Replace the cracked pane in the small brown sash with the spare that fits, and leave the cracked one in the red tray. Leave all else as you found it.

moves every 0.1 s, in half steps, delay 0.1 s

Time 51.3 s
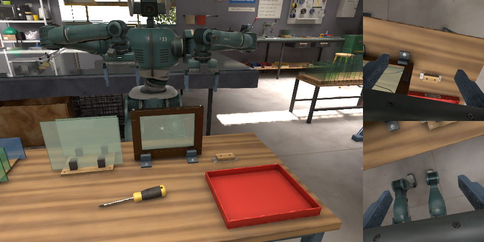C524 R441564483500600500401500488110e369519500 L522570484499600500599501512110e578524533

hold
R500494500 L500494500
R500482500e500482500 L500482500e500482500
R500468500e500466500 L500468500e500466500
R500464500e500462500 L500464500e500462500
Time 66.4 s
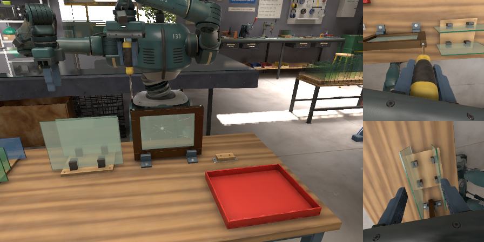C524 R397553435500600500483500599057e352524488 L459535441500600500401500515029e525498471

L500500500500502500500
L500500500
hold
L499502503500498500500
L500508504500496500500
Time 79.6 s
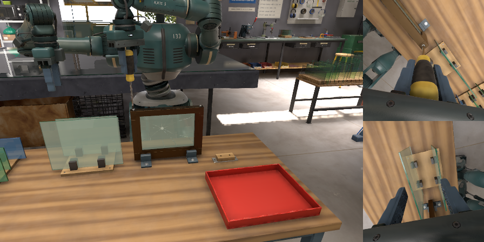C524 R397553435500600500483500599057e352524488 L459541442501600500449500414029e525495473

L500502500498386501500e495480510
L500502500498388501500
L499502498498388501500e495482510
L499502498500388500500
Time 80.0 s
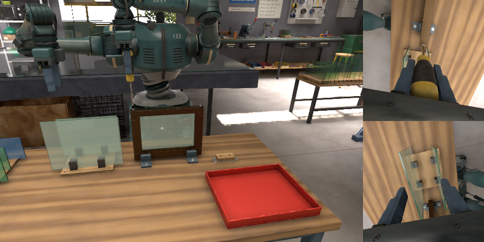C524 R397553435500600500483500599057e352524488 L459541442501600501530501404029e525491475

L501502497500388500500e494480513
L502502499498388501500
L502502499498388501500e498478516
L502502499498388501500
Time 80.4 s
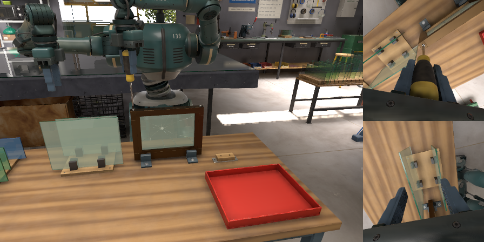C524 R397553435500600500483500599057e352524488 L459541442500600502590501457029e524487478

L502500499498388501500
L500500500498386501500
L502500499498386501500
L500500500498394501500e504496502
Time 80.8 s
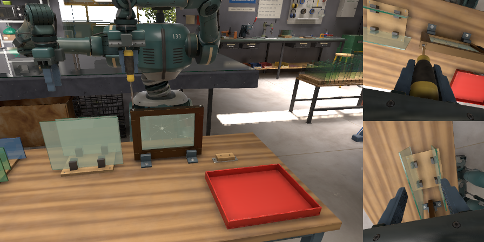C524 R397553435500600500483500599057e352524488 L459541442499600502596501527029e524484480

L500492500499434498500
L499484498500484500500
L500482500500546500500
L500486500500594500500
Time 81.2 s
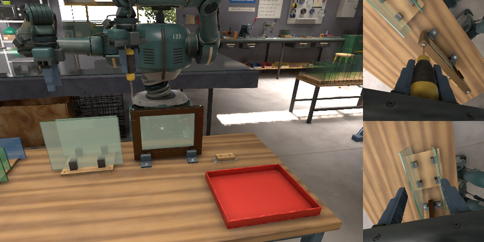C524 R397553435500600500483500599057e352524488 L459540442499600502573500569029e524483480

L499492498502616499500
L499498498502620499500e500522486
L498502501502620499500
L498500501499622498500e497512492
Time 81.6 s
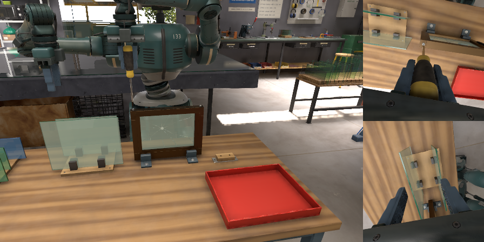C524 R397553435500600500483500599057e352524488 L459538441500600502599501488029e524489476

L498500501500622500500e498508494
L498500501502622499500
L499500503501620497500
L498500501501620497500e499516491
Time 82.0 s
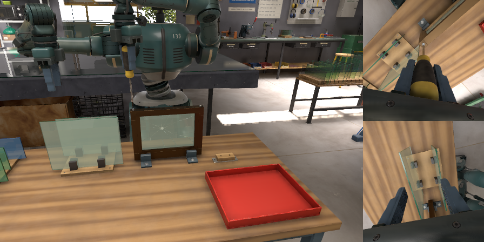C524 R397553435500600500483500599057e352524488 L459538442501600502562501422029e524491475

L500500500502620499500
L501500502502622499500e505514492
L501500502502622499500
L499500503502622499500e506514494
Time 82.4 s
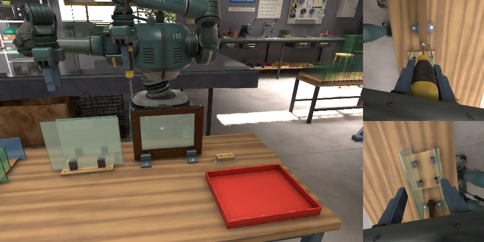C524 R397553435500600500483500599057e352524488 L459538442502600500468500405029e525496472

L499500503502620499500
L501500502500620500500e507514493
L501500502502622499500
L500500500502622499500e506514494
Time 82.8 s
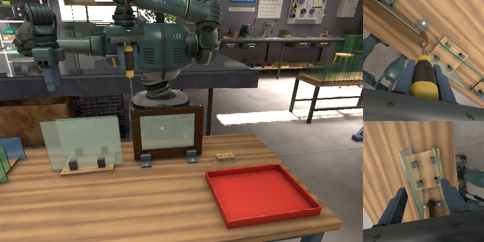C524 R397553435500600500483500599057e352524488 L459538442501600498407500464029e526499471

L500500500502622499500
L502500499500620500500e507496500
L503500501502620499500e509494503
L503498501502614499500
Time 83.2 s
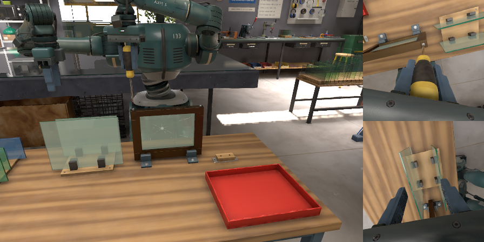C524 R397553435500600500483500599057e352524488 L459538442499600498413500550029e527499470

L500500500503574501500
L501500497500528500500
L500500500
L499498503500500500500
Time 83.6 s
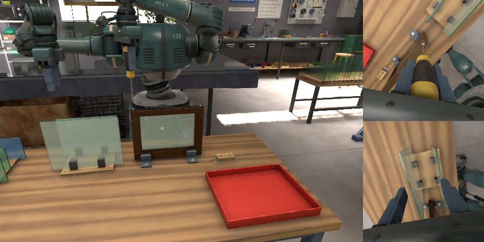C524 R397553435500600500483500599057e352524488 L459538442499600499443500582029e527501470

L500500500
L499502498500506500500
L500504500498510501500
L500502500498512501500
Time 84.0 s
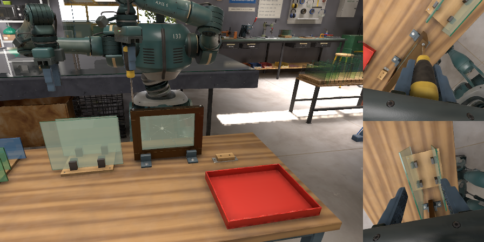C524 R397553435500600500483500599057e352524488 L459538442499600499444500583029e527501469

L502502499498512501500
L499506498498508501500
L500510500
L500512500
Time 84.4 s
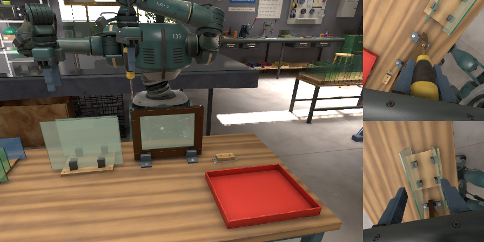C524 R397553435500600500483500599057e352524488 L459539442497600497451501587029e528502469

L500514500502492499500e503500501
L498510501500454500500e499492503
L498510501500412500500e499488506
L499510498501390502500e496488505
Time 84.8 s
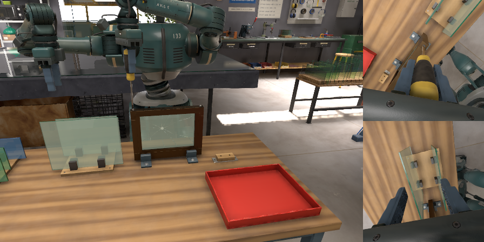C524 R397553435500600500483500599057e352524488 L459540442498600497433501574029e528501470

L499510498500384500500e494488506
L500510500500384500500e492488505
L500510500500384500500e490486507
L500510500502384499500e488486508
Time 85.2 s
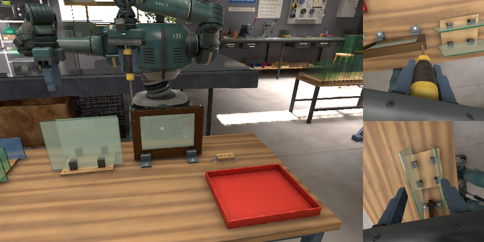C524 R397553435500600500483500599057e352524488 L459540442499600496400499501029e527497471

L500508500502384499500e485486507
L500508500502384499500e488488508
L500508500502384499500e488488508
L500508500502384499500e488488508
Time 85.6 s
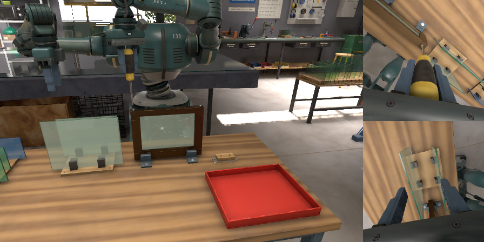C524 R397553435500600500483500599057e352524488 L459540442502600497426499433029e526495472

L500508500502384499500e491488508
L500508500500386500500e491488508
L498508501501384502500e494488509
L500508500501384502500e497486509
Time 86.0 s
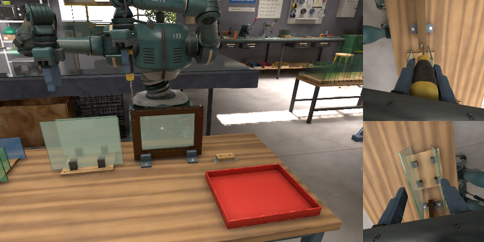C524 R397553435500600500483500599057e352524488 L459540442503600500499500400029e524492474

L498508501501384502500e498486508
L498508501501384502500e498486508
L498506501501386502500e499484510
L498506501499384503500
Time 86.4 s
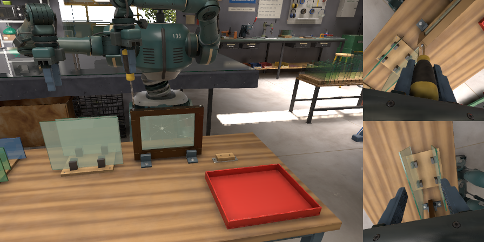C524 R397553435500600500483500599057e352524488 L459540442502600502574500433029e523488477

L498506501499384503500e501480513
L497506499499384503500
L497506499499384503500e509492506
L498506501498384504500e513498499
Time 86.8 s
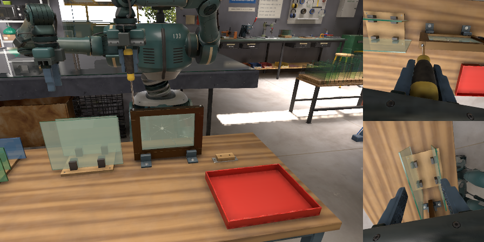C524 R397553435500600500483500599057e352524488 L459541442500600503599500510029e523484480

L501500502499392503500
L498494501499432503500
L497484499500482500500
L500482500500542500500
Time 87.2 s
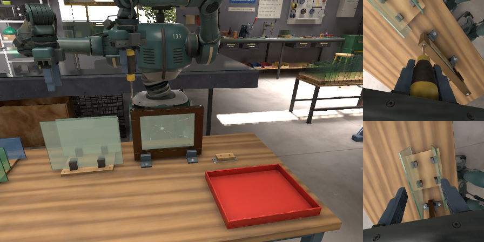C524 R397553435500600500483500599057e352524488 L459540442497600502568501573029e524483480

L500486500500586500500
L500494500502608499500e499522484
L497498499502612499500
L497500499502612499500
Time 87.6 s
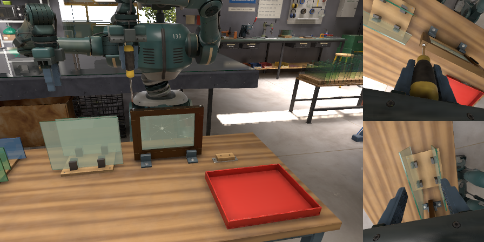C524 R397553435500600500483500599057e352524488 L459538442498600503595501530029e525486478

L500500500502612499500e495518489
L500500500500612500500e495508496
L498500501500612500500
L499500503499612498500e498512494
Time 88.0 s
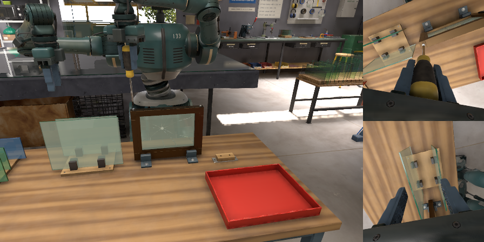C524 R397553435500600500483500599057e352524488 L459538441500600504587502451029e524489476

L498500501501612497500
L499500503502612499500e498512494
L498500501502612499500
L501500502500612500500
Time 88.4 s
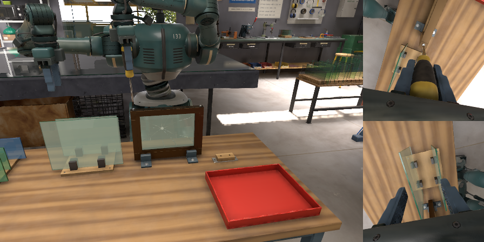C524 R397553435500600500483500599057e352524488 L458538442503600501513501401029e523493474

L501500502500612500500e506512491
L500500500502612499500
L500500500502612499500e506510494
L501502502502612499500
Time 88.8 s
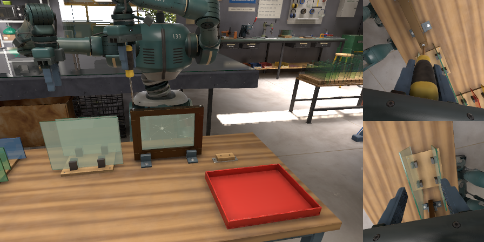C524 R397553435500600500483500599057e352524488 L459538442503600499445501417029e524496472

L501500502500612500500
L501500502500612500500e510514493
L500498500500612500500
L500500500502612499500e506512494
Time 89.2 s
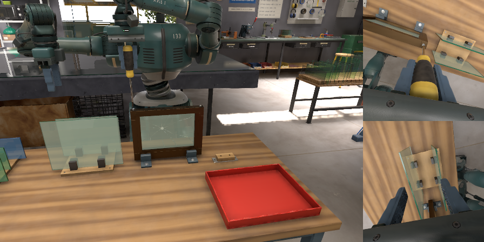C524 R397553435500600500483500599057e352524488 L459538442501600497400500494029e526499470

L502500499502612499500
L502500499502612499500
L502500499500604500500e504512495
L500500500500566500500
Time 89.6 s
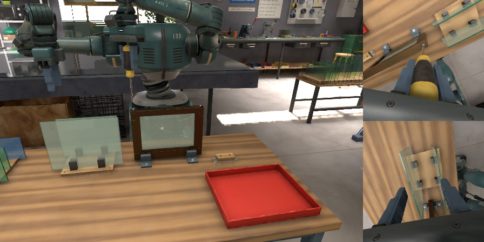C524 R397553435500600500483500599057e352524488 L459538442498600497427500569029e527503469

L501500502500526500500
hold
L500500500
L500500500500498500500
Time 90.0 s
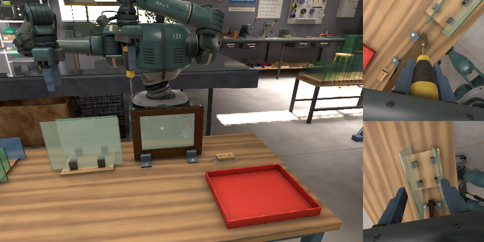C524 R397553435500600500483500599057e352524488 L459538442498600498443501582029e528503469

L500500500500490500500
L500500500500480500500
L499500498500460500500
L499502498500442500500
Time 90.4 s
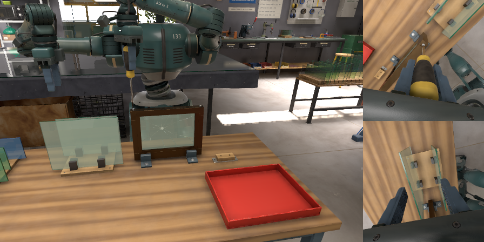C524 R397553435500600500483500599057e352524488 L459538442498600498437500578029e528503469

L500502500502436499500e496490505
L498502501502438499500
L498502501500452500500
L498502501500470500500
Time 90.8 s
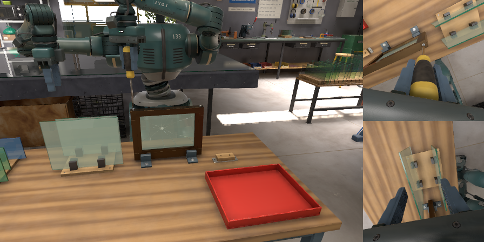C524 R397553435500600500483500599057e352524488 L459538442500600498410500544029e527501470

L500504500500486500500
L500506500
L500512500
L500514500500500500500
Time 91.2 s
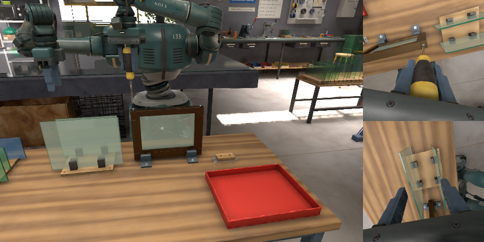C524 R397553435500600500483500599057e352524488 L459540442500600498405500530029e527502469

L500510500
L500506500
hold
hold
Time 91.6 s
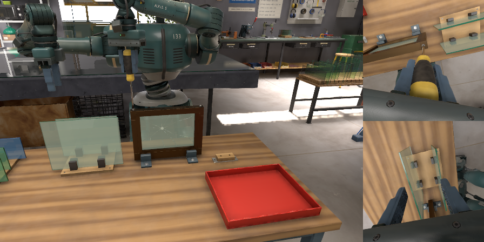C524 R397553435500600500483500599057e352524488 L459541442500600498405501530029e527502469

L500504500500452500500e499492503
L500506500498402501500
L499506498498382501500e497484507
L499506498500380500500
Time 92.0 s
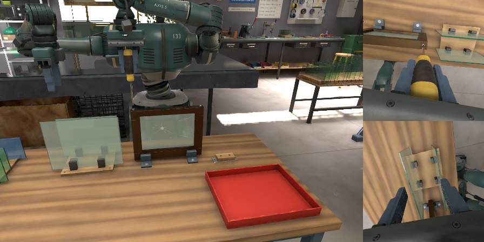C524 R397553435500600500483500599057e352524488 L459541442500600498401500486029e527501470

L498504497500380500500
L497504499500380500500e493484507
L499504498498380501500
L499504498498380501500e495484508
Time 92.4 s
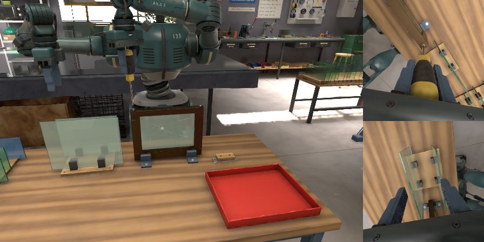C524 R397553435500600500483500599057e352524488 L458541442502600500447501415029e525498471

L499504498498380501500
L499504498498380501500e497484509
L501504497498380501500
L501504497498378501500e499482510
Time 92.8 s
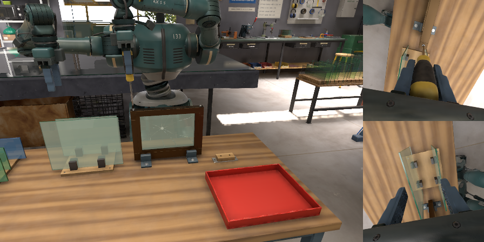C524 R397553435500600500483500599057e352524488 L459541442502600501530501405029e525494473

L501504497498378501500
L501504497498380501500e500478512
L501504497498380501500
L501504497498380501500e500476514
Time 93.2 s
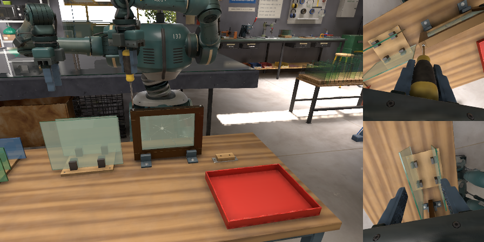C524 R397553435500600500483500599057e352524488 L459541442500600502593501462029e524490475

L502502499498380501500
L500502500498380501500e500472519
L500502500498380501500
L500502500498388501500e500484512
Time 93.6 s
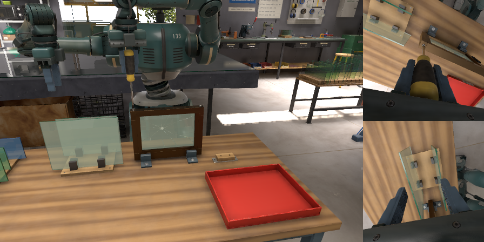C524 R397553435500600500483500599057e352523488 L459541442498600502583500556029e524484479

L500494500498430501500
L499486498498480501500
L499482498500540500500
L500484500500586500500
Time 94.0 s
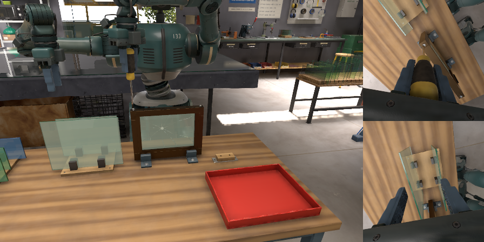C524 R397553435500600500483500599057e352524488 L459539442498600501565501576029e524483480

L499492498500608500500
L499498498501612497500e497524485
L497500499501612497500
L498500501502612499500e496516491
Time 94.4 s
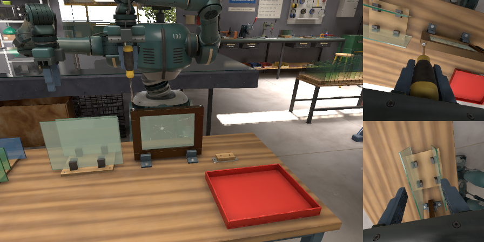C524 R397553435500600500483500599057e352524488 L459538441499600502600501498029e524489476

L498500501502612499500e495508496
L498500501502612499500
L498500501500612500500
L500500500500612500500e502514492
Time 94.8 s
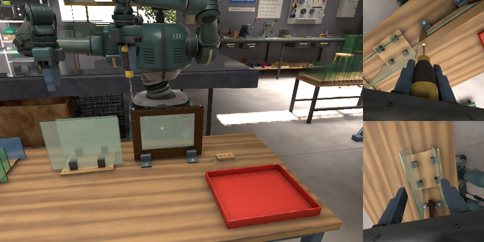C524 R397553435500600500483500599057e352524488 L458538442501600502567501426029e524492474

L501500502502610499500
L499500503502610499500
L498502501502612499500e498512494
L500500500500612500500
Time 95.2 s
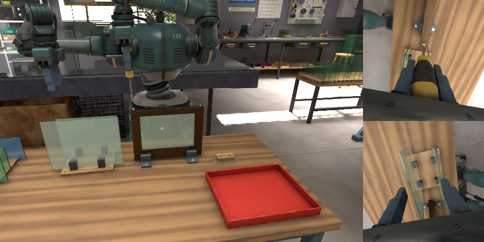C524 R397553435500600500483500599057e352524488 L458538442502600501492501400029e524495473

L499500503500612500500
L501500502500604500500e506512494
L500500500500566500500
L500498500500526500500
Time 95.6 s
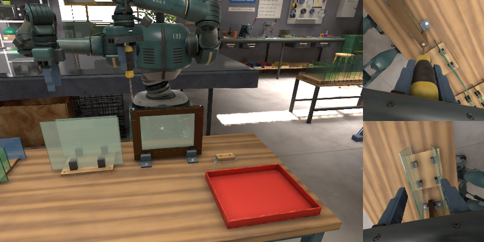C524 R397553435500600500483500599057e352524488 L458538442501600499430500428029e525497472

hold
hold
L500506500499486498500
L500512500499474498500
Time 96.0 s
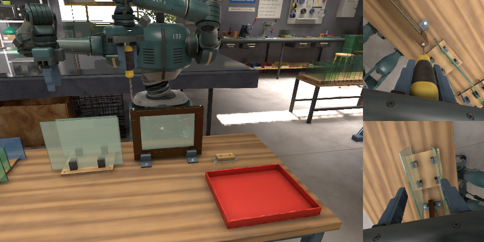C524 R397553435500600500483500599057e352524488 L458538442502600499431500428029e525497471

L500516500500480500500
L500518500500486500500
L499512498500456500500
L499506498498416501500e498488504
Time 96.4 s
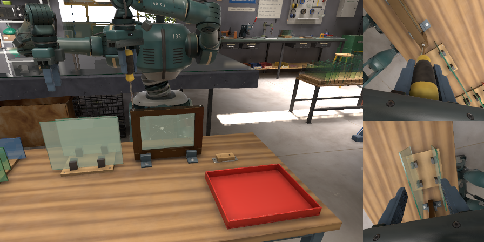C524 R397553435500600500483500599057e352524488 L458541442502600499442500419029e525498471

L499506498498396501500
L501506497498392501500
L501504497498392501500e498486508
L501504497498392501500
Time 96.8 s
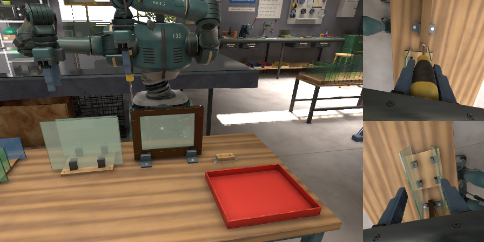C524 R397553435500600500483500599057e352524488 L458541442502600501522501402029e525495472

L501504497498392501500e498484508
L501504497498390501500
L501504497498390501500e501482509
L501504497498392501500
